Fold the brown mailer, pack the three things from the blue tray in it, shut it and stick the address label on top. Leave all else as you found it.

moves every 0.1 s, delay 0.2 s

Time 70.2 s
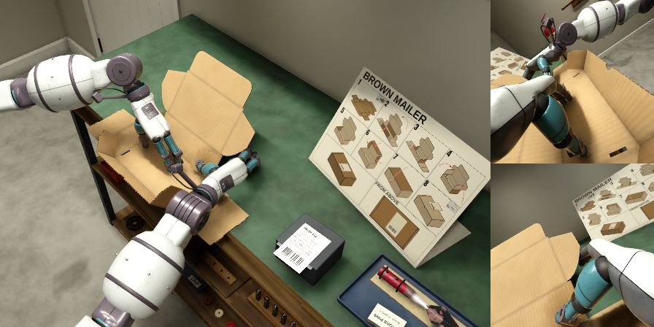C547 R483740478485543589596486523119t523491652i530630653m506630655e399749334 L434750492502600499431502573105t521504653i530379655m506378655e309712502

R508497484500481501500t499500501i500497501e551463466
R507496481499481501500t499511501i499494501m500496499e537471477
R504495476499480501500t499516501i499490501m500493500e521483489
R502494473500479500500t500513500i500489500m500490500e513488494
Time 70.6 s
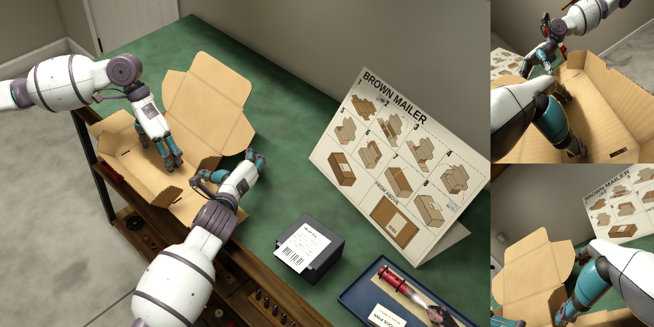C547 R484736470464544582588486546118t522490653i530628654m506630655e420736318 L434750492503600499431502573105t521505653i530379655m506379655e308712502

R503494462501485500500t500504500i500490500m500489500e507490482
R505497449500492501500t500503500i500495500m500489500
R500504441496500505500i500495500m500490500
R495506441492506509500i500496500m500495500
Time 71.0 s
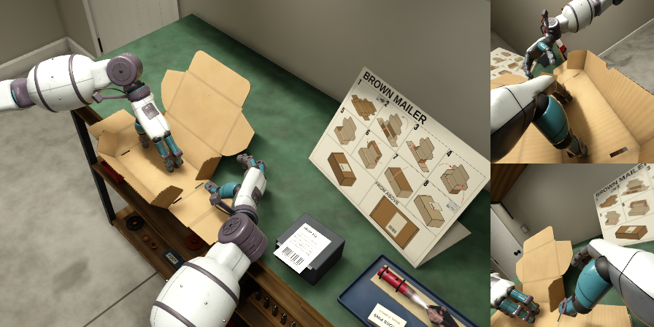C547 R484733455446544572575486565091t522504653i530614655m506618654e426730311 L435750492503600499431502573105t522505653i530379655m506379655e308712501

R489511442488511512500t500503500i500498500m500499500
R485513444485513514500t500513500i500494500m500498500
R483514445484514516500t500501500i500499500m500499500
R485513448485514515500t500497500m500498500
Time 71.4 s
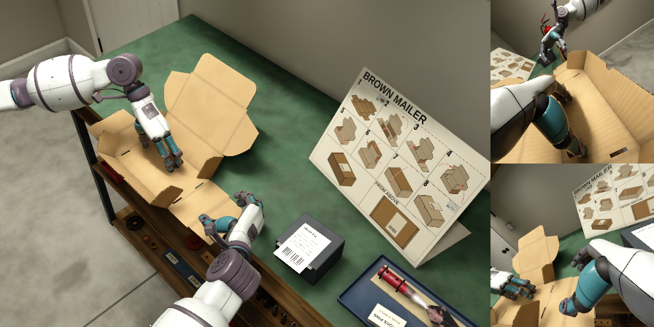C547 R481737429448547572582505557083t521507653i530610655m506611654e423723285 L434750492503600499431503573105t521505653i530379655m506379655e308712501

R490509467489509510500
R497504488
hold
hold
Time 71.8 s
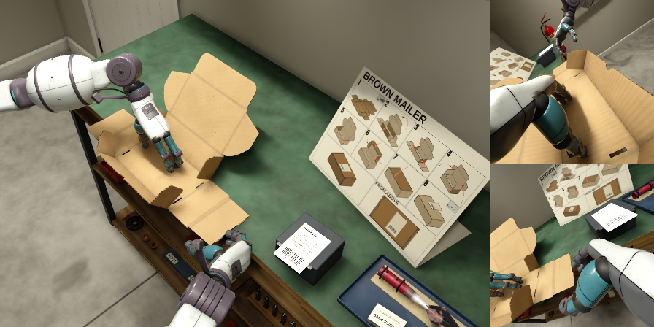C547 R475741412452551572588528539081t521507653i530609655m506609654e420708263 L434750492503600499431502573105t521505653i530379655m505379655e308712501

R501515501
R500529501
R499536502
R498532505 Lt500500501
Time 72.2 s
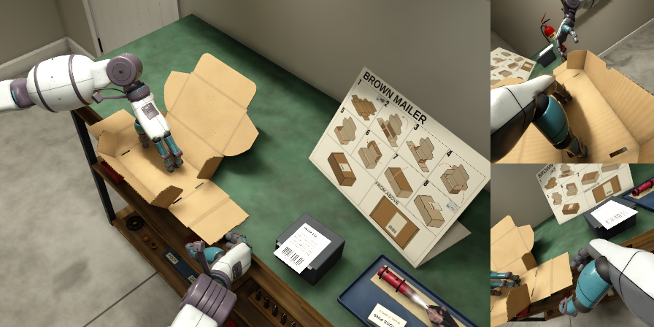C547 R476745412451551571587529540081t521507653i530609655m506609654e420708263 L434750492503600499431502573105t522505653i530379655m506379655e308712502

R490524512
R483514520 Lm500498500
R479506524
R479500525
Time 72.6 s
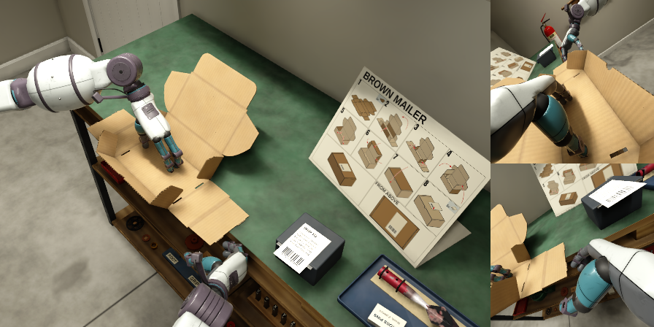C547 R472756415451550571587529540082t521507653i530609655m506609654e417715267 L435750492503600499431502573105t522505654i530379655m506379655e308712502

R481491522 Lt500501499
R483483520
R483481518
R481482516
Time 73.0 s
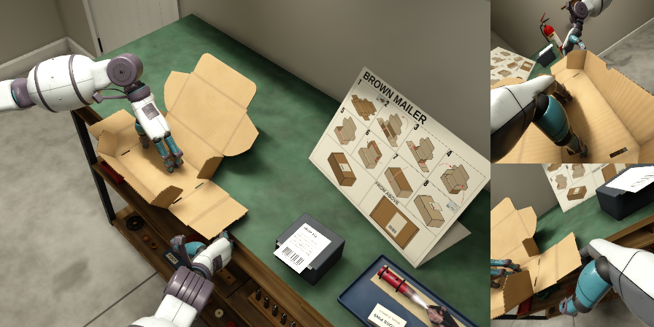C547 R464754425451551571587529539082t521507653i530609655m506609654e415721272 L434750492502600499431502573105t521505654i530379655m506379654e309712502

R478485512 Lm501498502
R476487509
R478485509
R482482510
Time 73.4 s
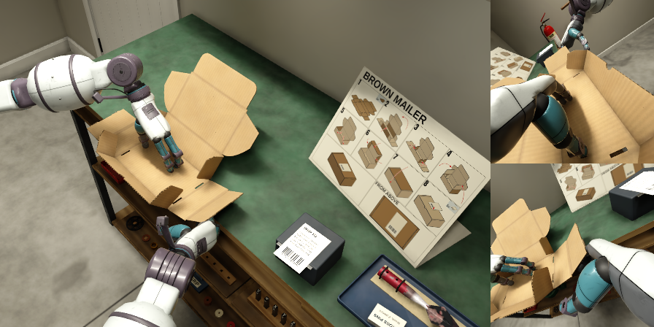C547 R455747431451551571587529539082t521507653i530609655m506609654e413724276 L435750492502600499431502573106t521505653i530379655m506379654e309712502

R485481513i501499500
R485481516 Lm500498501
R483484519i501497500 Lt499500500
R482489521i501497500 Lt499499500
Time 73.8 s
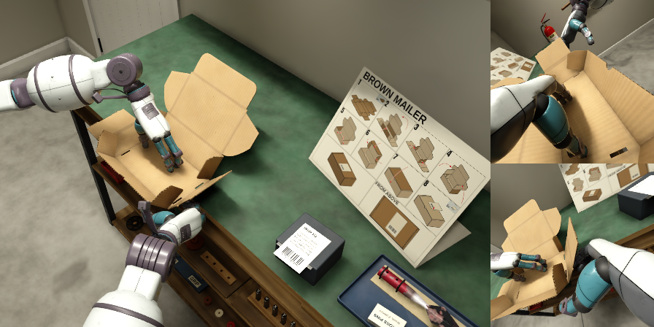C547 R447739435452551571588529539083t521507653i529611654m506609654e412727278 L435750492503600499431503573106t521505653i530379655m506379655e308712502

R482494522i501497500
R484499519
R500504502i501497501
R517507483 Lt500499500
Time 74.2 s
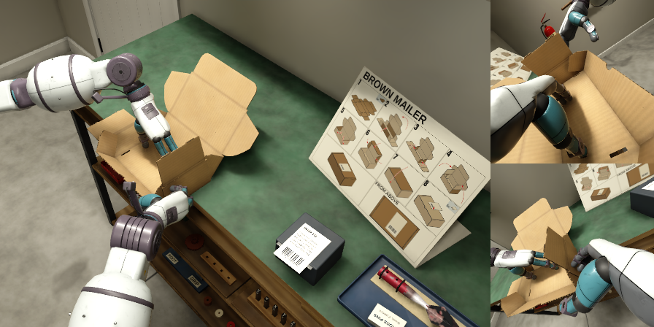C547 R439735443452551571587529539082t521507653i530610654m506609654e411732287 L434750492503600499431503573106t521505653i530379655m506379655e308712501

R526508472
R524507469t500501500i500498500m500498500
R507502468t500505500i499496500m500495500
R488496467t500508500i499493500m500492500
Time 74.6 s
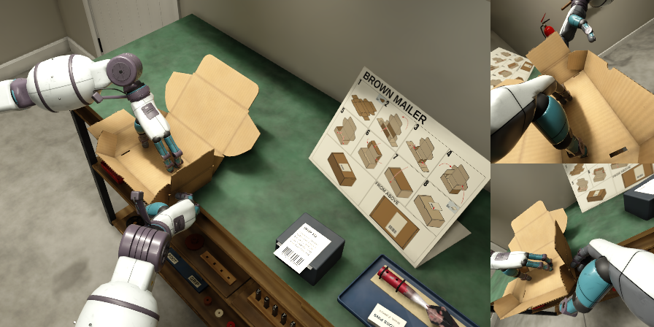C547 R446737436451551571587529539081t521507653i531607655m506609654e412729282 L434750492503600499431503573106t521505653i530379655m506379655e308712502

R477490472498499497500t500510500i499491500m500490500
R474486482495497492500t500511500i500490500m500489500
R478482505489493484500t500510500i500489500m500489500e505509517
R484479526484490477500t500509500i500489500m500489500e511532555
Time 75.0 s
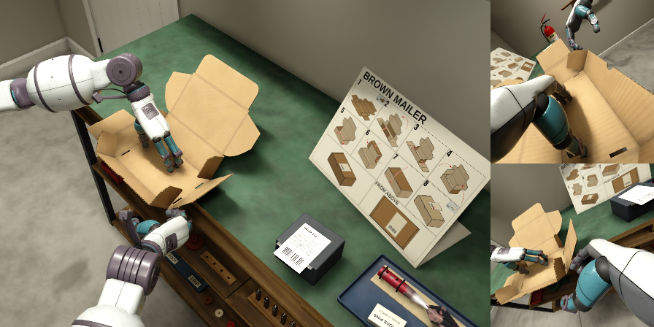C547 R440734423453554569588526540063t521515653i530599655m506599655e409722267 L434750492503600499431503573106t521505653i530379655m505379655e308712502

R488476537482490474500t500509500i500493500m500489500e514540580
R487476538481490473500t500510500i500494500m500495500e514535589
R486475537481490473500t500499500m500499500e514526593
R483478537482490473500t500505498i500492498m500497499e521510584
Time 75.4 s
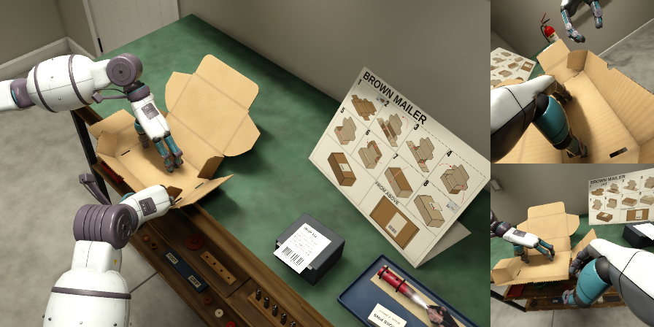C547 R433727432468581549588506547039t521527653i530587655m506586655e411731285 L434750492503600499431503573105t521505653i530379655m506379655e308712502

R473490539488493471500t500501500i500498500m500498500e516504563
R463503540496496469500t500502500i500498500m500499500e500507543
R455514538504498471500t501506499i500496499m500499499e482516525
R453518537508498473500t500501500i500501500m500499500e471519514
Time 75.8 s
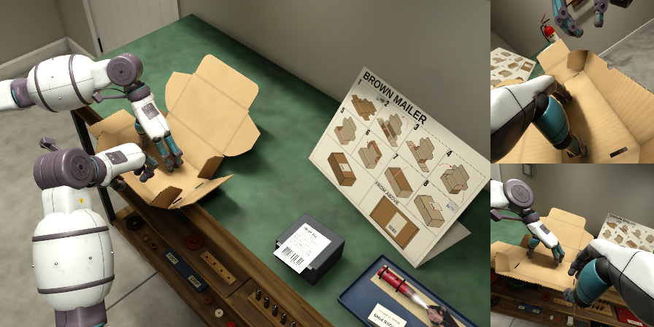C547 R425721446501596529580482557031t521531653i530582655m506583654e417738318 L435750492503600499431503573106t522505653i530379655m506379654e308711501

R453524535510498474500t500501500i500502500e465520509 Lt500500501
R454524534510499474500m500500501e466518509
R468518523507499482500
R487507511
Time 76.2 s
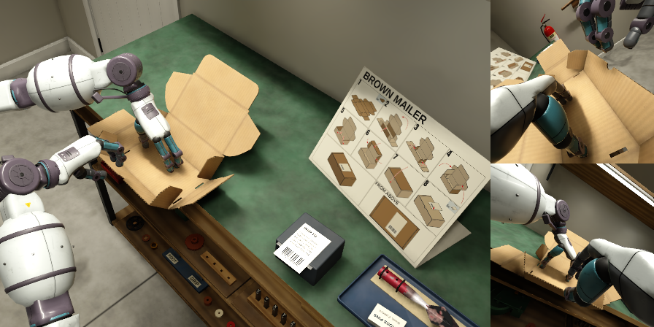C547 R407729462538584539564446555029t522533653i530582654m506583654e407745326 L434750492503600499431502573105t521505654i530379655m506379655e308712501

Lm501498500
Lt500501499
R501502501 Lt500501499
R505510505501500499500
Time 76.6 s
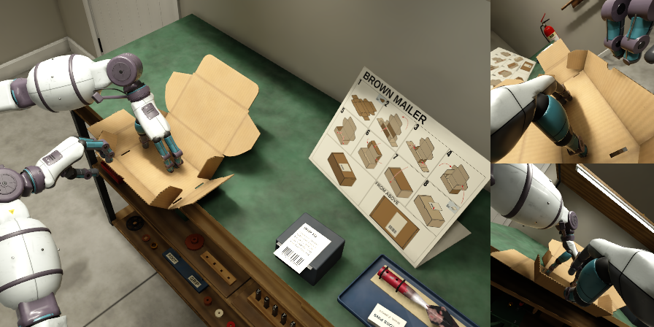C547 R402731466547577542557437552030t522533653i530583655m506583655e401748328 L435750492502600499431502573105t521505654i530379655m506379654e309712502

R511520510502500498500
R514526513e504498496
R514526513502499499500i500499500m500499500e505498498
R510518509t500504500i500496500m500495500e503499498 Lm500499502
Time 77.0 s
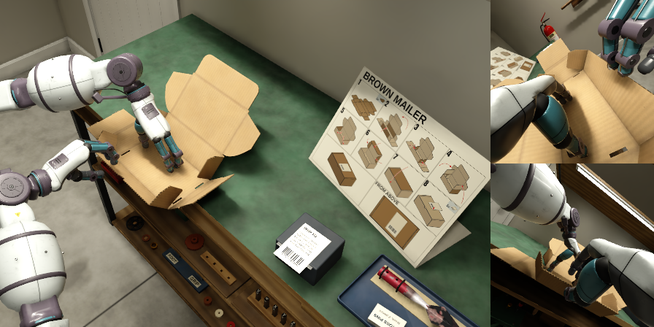C547 R405737469548576544556435551030t522533653i530583655m506583655e401748327 L434750492502600499431502573106t521505653i530379655m506379654e309712502

Ri500495500e501499499
R502501501500500500500t500504500i500495500m500495500
R501501500t500503500i500495500m500494500
Rt500503500i500495500
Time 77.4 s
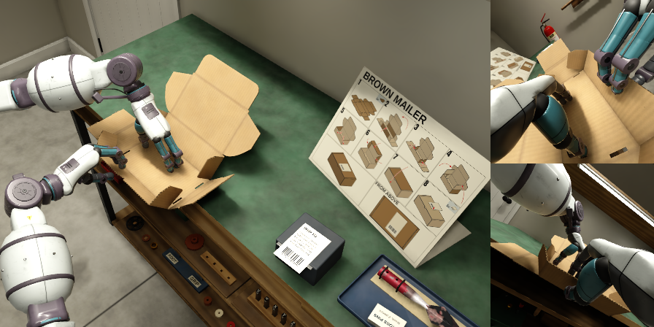C547 R408742472549575545555434551022t522536653i530579655m506578655e402748327 L434750492503600499431502573106t521505653i530379655m506379654e309712502

Rt499503500i500495500m500494500
Rt499504500i500495500m500494500
Rt500504500i500495500m500494500
Rt500504500i500495500m500499499
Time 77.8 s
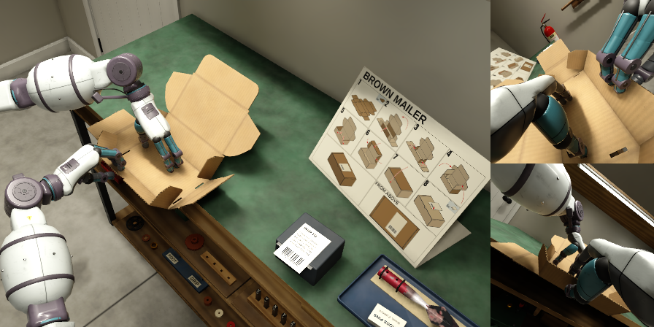C547 R408742472549575545555434551013t521539653i530573655m506572655e402747327 L434750492503600499431503573106t521505653i530379655m506379655e308712501

Rt500504500i500494500
Rt500504501i500495500 Lt500499500
Rt500504500i500499499
Rt500505500
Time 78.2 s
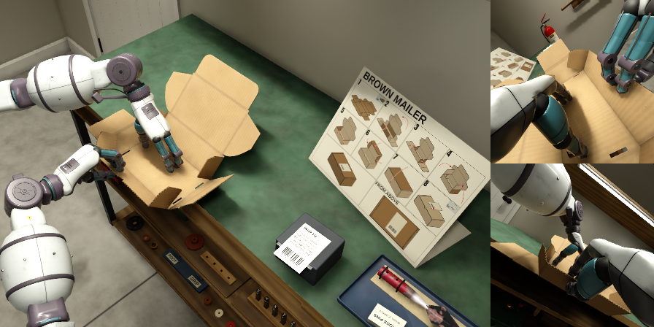C547 R408742472549575545555434551004t521544653i530567655m506570654e402747327 L434750492503600499431503573106t521505653i530379655m506379655e308712501

Rt501507498i500493498m500498500
Rt501515495i499486496m500496498
Rt502522491i499480493m500493497 L499508500
Ri499481492 L500492501
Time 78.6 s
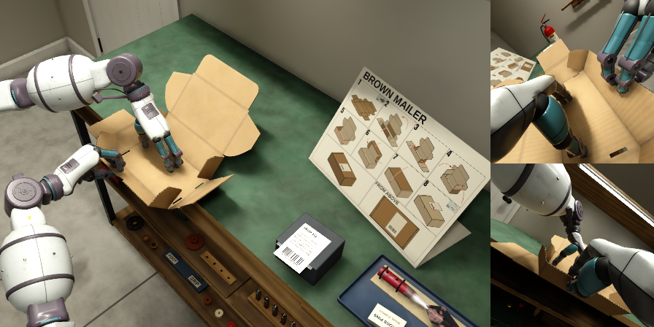C547 R408742472549575545555434551000t522547653i530567655m506569654e402747327 L434750492503600499431503573106t521505653i530379655m506379655e308712501

Rt503523491i499480492m500494498 L500472502501501503500
L500449505m500500499
L497439507m500501499
Rt505524491m501496498 L490441513497498502500m500501499
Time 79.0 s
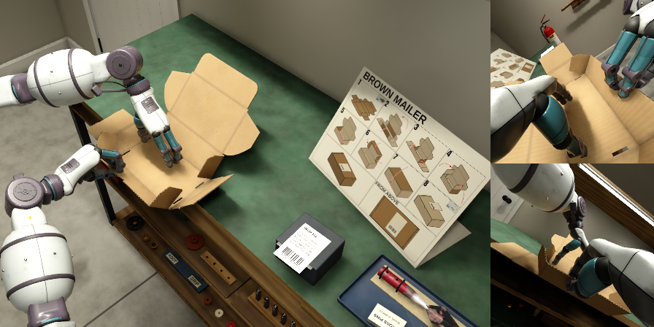C547 R408742472549575545555434550000t520548653i526565655m506566653e402748327 L434742493501600500432501573106t521505653i530379655m506378656e309710503

L482449520492494503500
L470469533485488505500
L459491544478483507500
L453505549474480508500
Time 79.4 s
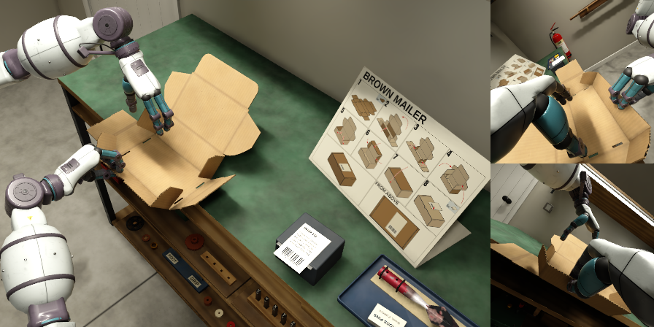C547 R408742472548575545555434551000t519548653i525565655m506566653e402747327 L429718499499600493428504569105t521505653i530379655m506379655e309701509

L452508549473479508500e457506504
R505497505494501506500 L458512545473479508500
R511493510487501513500 L466518541473479508500
R515491514484500517500e513494539 L480530533472480507500
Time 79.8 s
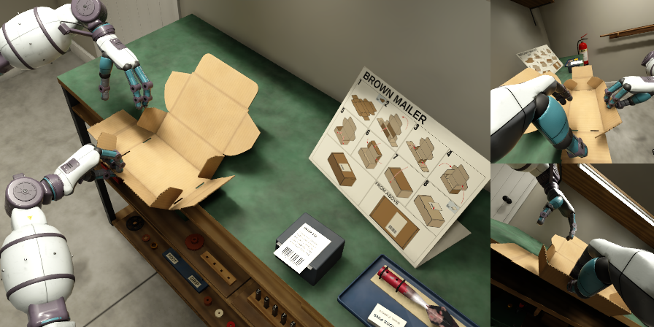C547 R408743472548576544556435551000t519548653i525565655m506566653e402747326 L409718518496590456410516541105t521505653i530379655m506379654e293702512

R515493514483500518500e515491542 L494540526472481506500
R516495514483500518500e512490544 L502546519471481506500
R516495514483500518500e510489545 L504546517472480506500
R516496514483500518500e509487546 L504548516472480506500
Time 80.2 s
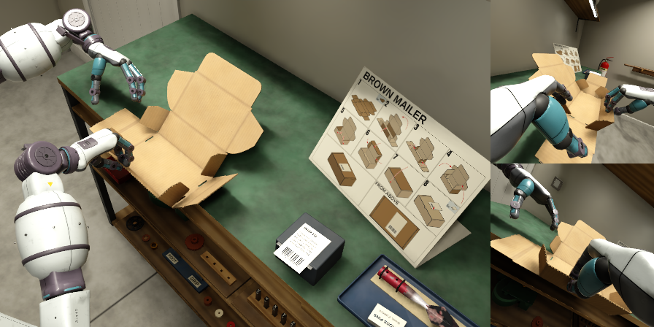C547 R413740477527593525569463563000t519547653i525564655m506566653e406745341 L403729530506564423402517506105t521505653i530379655m506379654e285709508

R514497514484500517500e514482544 L503546515473481505500
R510499510489500512500e515484529 L502533510482487504500
R505500504495500505500 L502515503493494502500
hold
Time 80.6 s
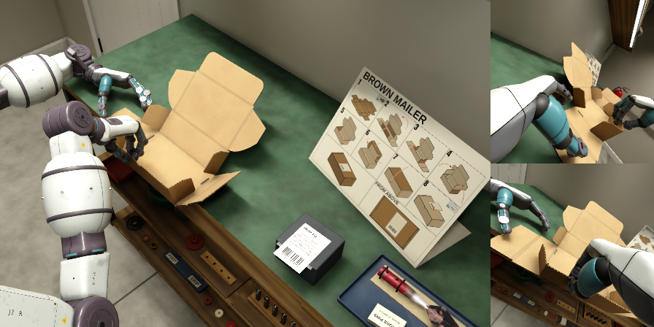C547 R418738481502600503574497568000t519547653i525564655m506566653e411740360 L405746536526529408403505474105t521505653i530379655m506379654e289718500

hold
hold
hold
Rt505525490i503481492m500497499
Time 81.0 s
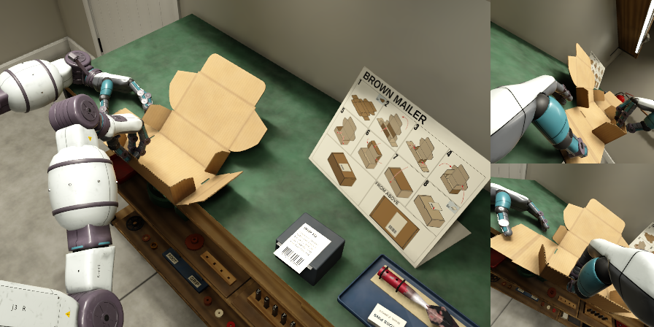C547 R418738481500600500574500568000t519547653i525564655m506566653e413737363 L405748536528527408404504472105t521505653i530379655m506379654e289720499

hold
L500500499
hold
hold
R500502500
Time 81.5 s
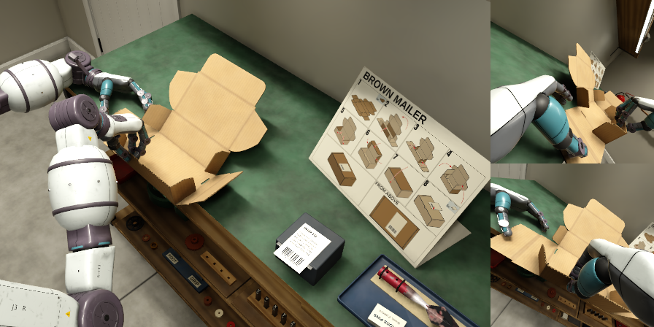C547 R418738482500600500574500568000t519547653i525564655m506566653e413737363 L405748536528528408404504472105t521505653i530379655m506379654e288720499

Lt500504500i500495498m500499500
Lt499515496i500484493m500489496
Ri503480491 Lt500527489i500475487m500481491
Lt501531483i500468480m500471484
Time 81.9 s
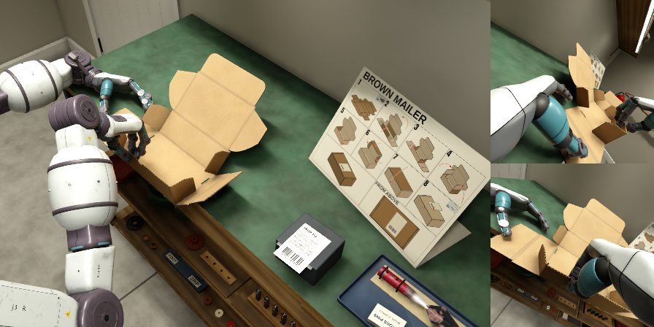C547 R418738481500600500574500568000t519547653i525564655m506566653e413738362 L405748536528528408404504472109t521507653i530377654m506378654e288720499

Ri501482492 Lt501525481i500479485m500473482
Rt501525490i495488495 Lt498513488i500487489
Lt500505494i500494495m500490492
Ri498485494 Lt500502497
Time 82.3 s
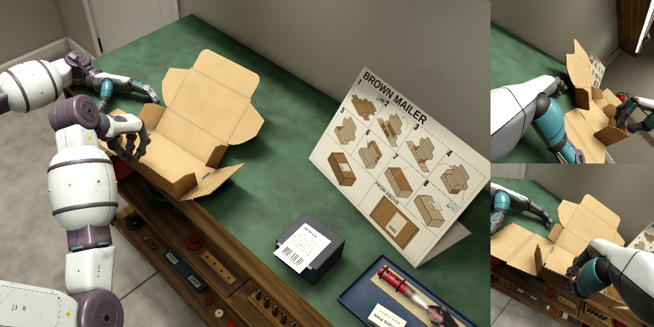C547 R418738481500600500574500568000t523547653i533563655m506567654e413738362 L405748536528528408404504472119t522541635i530345634m506346637e288720499

Ri499484493
hold
L502501497499499501500
L508501487496495504500
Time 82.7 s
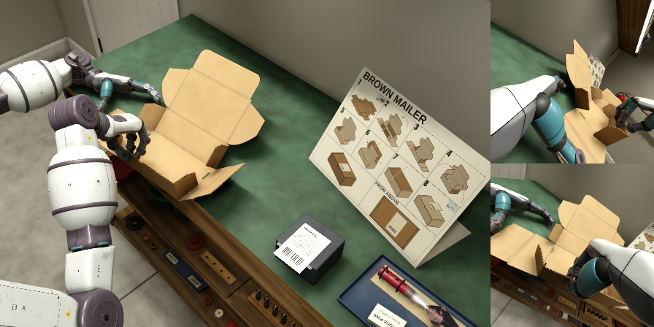C547 R418738482500600500574500568000t521547653i531564655m506567654e413738363 L405748536528528408404504472119t522544630i530340631m506340632e288720499

L515501477495492505500
R500501499 L520500475497494503500
L522499478
L524500480
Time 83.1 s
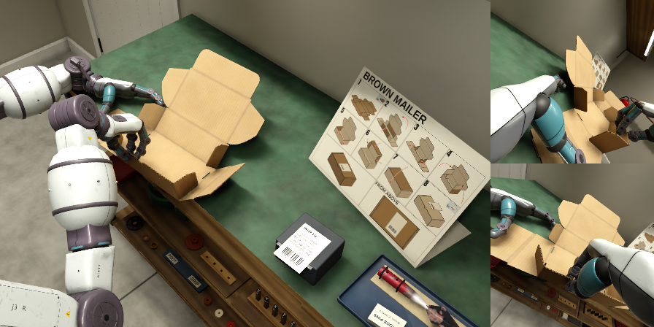C547 R418738482500600500574500568000t521547653i531564655m506567654e413738363 L410748529533525409406497465119t522545630i530340631m506340631e284723496

L520501481t500497502i500504504m500502503
L507500485t500493505i500507506m500506506e496503497
L495500488t500491509i500507506m500509508
L491499490t500495506i500507505m500506505
